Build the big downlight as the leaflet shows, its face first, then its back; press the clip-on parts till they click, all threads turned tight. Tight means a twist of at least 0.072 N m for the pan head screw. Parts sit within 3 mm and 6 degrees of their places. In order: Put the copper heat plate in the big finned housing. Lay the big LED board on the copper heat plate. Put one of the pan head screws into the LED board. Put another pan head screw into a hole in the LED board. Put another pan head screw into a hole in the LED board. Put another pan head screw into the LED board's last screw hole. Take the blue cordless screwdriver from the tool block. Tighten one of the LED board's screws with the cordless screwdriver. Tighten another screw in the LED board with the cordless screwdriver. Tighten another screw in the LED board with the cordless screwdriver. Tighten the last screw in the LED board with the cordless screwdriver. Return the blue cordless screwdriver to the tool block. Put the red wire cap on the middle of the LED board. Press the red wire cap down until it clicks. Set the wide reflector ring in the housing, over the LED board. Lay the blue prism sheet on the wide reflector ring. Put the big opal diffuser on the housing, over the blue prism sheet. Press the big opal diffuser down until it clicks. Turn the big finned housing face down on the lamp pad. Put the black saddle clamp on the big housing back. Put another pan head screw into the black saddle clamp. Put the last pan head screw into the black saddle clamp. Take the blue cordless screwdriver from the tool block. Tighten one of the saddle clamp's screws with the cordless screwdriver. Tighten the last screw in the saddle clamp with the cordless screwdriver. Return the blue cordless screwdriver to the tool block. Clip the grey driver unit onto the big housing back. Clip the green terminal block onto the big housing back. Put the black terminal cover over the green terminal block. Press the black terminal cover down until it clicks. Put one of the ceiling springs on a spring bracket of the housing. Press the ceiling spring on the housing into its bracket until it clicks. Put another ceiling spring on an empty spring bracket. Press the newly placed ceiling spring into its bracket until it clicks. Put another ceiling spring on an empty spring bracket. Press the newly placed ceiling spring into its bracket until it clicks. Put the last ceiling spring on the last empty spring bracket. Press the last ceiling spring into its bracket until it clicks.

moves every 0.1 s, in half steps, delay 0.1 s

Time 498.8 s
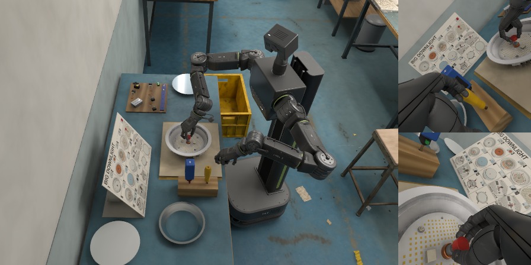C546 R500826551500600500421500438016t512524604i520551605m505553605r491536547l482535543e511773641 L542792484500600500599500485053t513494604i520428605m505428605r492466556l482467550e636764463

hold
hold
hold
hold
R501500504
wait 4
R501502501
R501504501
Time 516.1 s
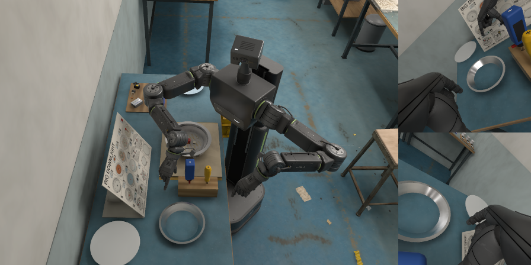C546 R480810470500600501458501409055t513494604i513587604m505537562r491534555l482533550e457765559 L557793445500600500593500538054t513506604i512416605m505463562r492466556l482467550e648763473

R467528439500504500500t500513500i500486500 L439572468500468500500t500487500i500509499
R465538431497506500500t500513500i500487500 L428586459499462501500t500487500i500509499
R466550432497506500500t500507500i500487500 L422592456499458501500t500488500i500511500
R470568445497506500500t500506500i500494500 L419594456499456501500t500494500i500511500
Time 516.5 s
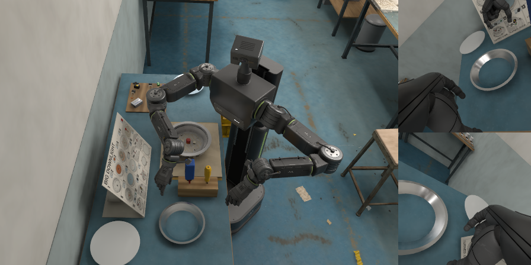C546 R475816459501600501456501410029t513511604i513570605m505536562r491534555l482533550e463769552 L546805439500600501584499554030t513489604i512429605m505463562r492466556l482467550e638759465

R477580458499506501500t500503500i500495500 L418596458499456501500i500505500e390482444
R484584473i500497500 L418596458496456501500t500498500i500504500e380496448
R490580484497504503500t500499500i500499500 L418594458496458501500i500504500e373506455
R496564493t501507499i501493499m500500499l500500499 L424590461496460501500t501486497i502516497m500500498r500500498l500500498
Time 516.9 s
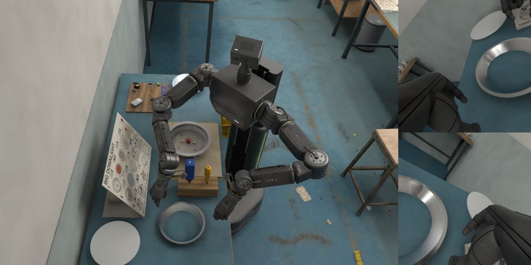C546 R471829452501600501453501412022t512515604i513563605m505536562r491534555l482533550e469776547 L533821431501600501567499574021t513484604i512437605m505463562r492466556l482467550e619757456

R499548499t500501500i500499500m500500501l501500500 L431580465499464501500t500497500i500504500m500500501r500500499l501500500
R501526501497502500500t501508499i501492499m500500499l500500499 L446562472499470501500t500502500i500497500m500500501r500500501
Rt500499501i500502501m500500501l501500500 L460544480499478501500r500500501l500500501
L477524492
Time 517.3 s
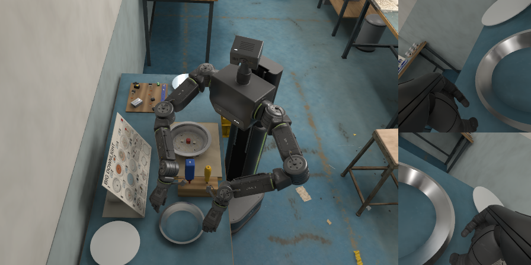C546 R471837451500600500452500412015t513520604i513558605m505536562r491534555l482533550e471780546 L522835425501600501552499586015t513481604i513442605m505464563r492466555l482467550e603761453

Ri499504501 L489510497
hold
hold
hold
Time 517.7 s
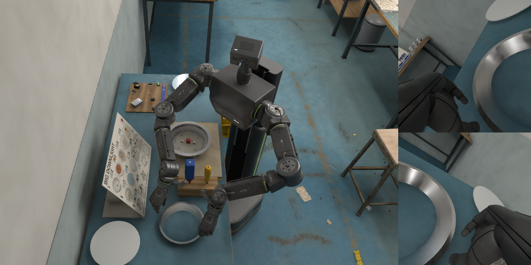C546 R471837451500600500452500412019t513517605i513562606m505536563r491534555l483533550e471780546 L520837424500600500548500587019t513483604i513439605m505463563r492466556l482467550e601762453

hold
hold
L499498504
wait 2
R500512503 L501512501
R500528503e511508494 L501526501
R500536503 L501536501
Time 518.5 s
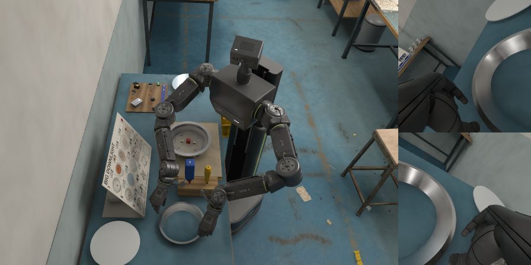C546 R471839451500600500452500412019t513517605i513562606m505536563r491534555l483533550e471780546 L520839424500600500548500587019t513483604i513439605m505463563r492466556l482467550e600763453

R503534503 L500534500
R508522500 L496524504
R511512497 L492510509
R511502497 L487502510497500500500
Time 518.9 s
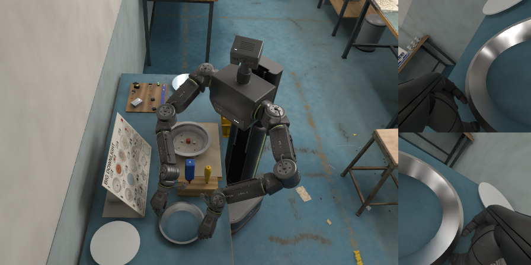C546 R472844450500600500452500412019t513517605i513562606m505536563r491534555l483533550e473782545 L519844424500600500549500587019t513483604i513439605m505463563r492466556l482467550e598766453

R510500499 L489498509
R508498500
hold
Rt502500499 L497498506
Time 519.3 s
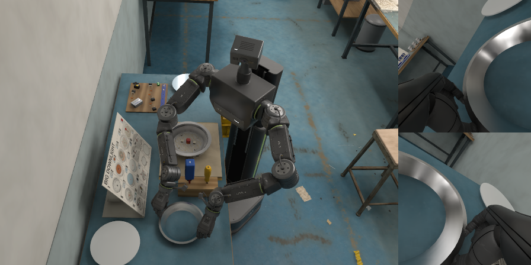C546 R472844450500600500452500413020t510517604i512562606m505536563r491534555l483533550e474782544 L518844425500600499548500588020t511483604i512438605m505463563r492466556l482467550e597766453

Rt503500499 Lt502500501
Ri501499499
Rt504501500
Li501501501
R507494501i501499500 L496494504t503499500
R507490501t503500500m500500499 L494490506
R506486500t502500500r500500499l500500499 L494486506
R507476501500500500500m500500498 L497476506t504499500
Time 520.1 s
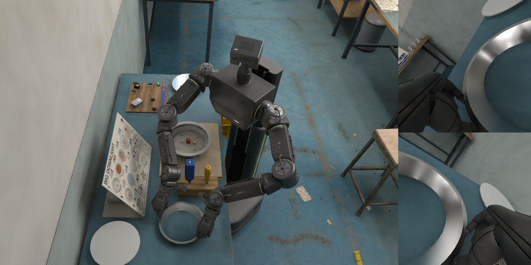C546 R472843450500600500451500413020t510517604i512562605m505536562r491534555l483533550e474782544 L518843425500600499548500588020t511483605i512437606m505464563r492466556l482467550e597766453

R508460503 L497462506501502501500e501480499
R510442504500502500500e496484496 L497442503501504501500i502503500e507470501
R510422504500504500500e489460500 L496422501500506500500t505499499i502503499e511462503
R513410504500506500500 L497410500500508500500e517458503
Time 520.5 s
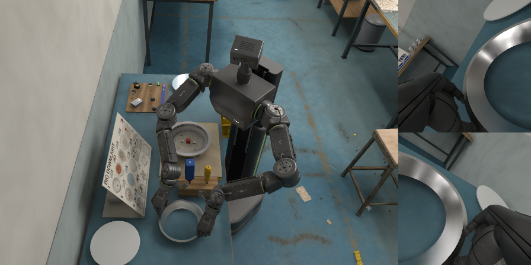C546 R473837450500600500450500413020t510516604i512562605m505536561r491534554l482533549e472778545 L518837424500600500549500587020t511483605i512438606m505464563r492466556l482467550e599761453

R516404504500506500500 L499404501500508500500
R520402506500506500500 L501402501500508500500
R523400506500506500500 L504400501500508500500
R525400506499506499500 L507402501500508500500t502499500i501501500m500500499
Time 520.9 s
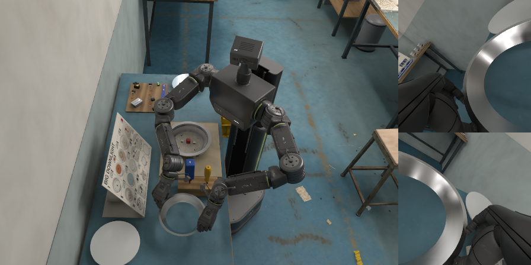C546 R474822451499600500447500415020t509516604i512562605m505536561r491534554l482533549e470770545 L518822424500600500552500585020t512483604i513439605m505463563r492466556l482467550e604755454

R527402504499506499500e506450492 L511402500500508500500t501499500i500501500r500500499l501500499
R533404504500506500500e511440489 L516404499500508500500e513478504
R540406503500504500500e518424487 L521404499500508500500m500500499e525470508
R545408503501504499500e525416486 L527408499500508500500e531472511
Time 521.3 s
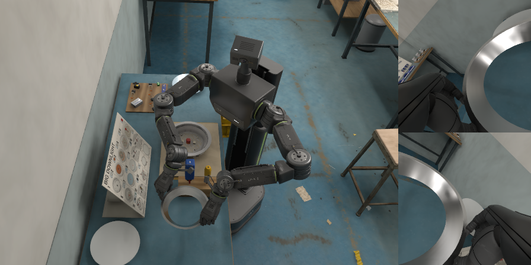C546 R478806451500600500443499418020t509516604i512562605m505536561r491534554l482533549e470760544 L521806422500600499555500583020t511483604i512438605m505463562r492466555l482467549e609750455

R551410503501506499500e534414486 L535410499500508500500e535474513
R557414503500506500500e540420486 L541414499500508500500e538482513
R564418501500506500500e544434484 L545416497500508500500e541488513
R564422501500506500500e545448483 L547422496500508500500e538490513
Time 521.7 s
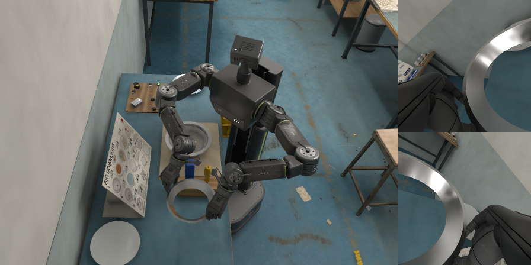C546 R486792451500600500440500420020t509516604i512562605m505536561r491534554l482533549e475747543 L527792421500600499558501581020t510483604i512438605m505463561r492466555l482467549e616747457

R559428500e542460483 L544428499500508500500e533490513
R548440500500504500500e538466487 L534438500500508500500
R535452501e533470490 L521450501
R524466501499502499500e524478493 L511466503
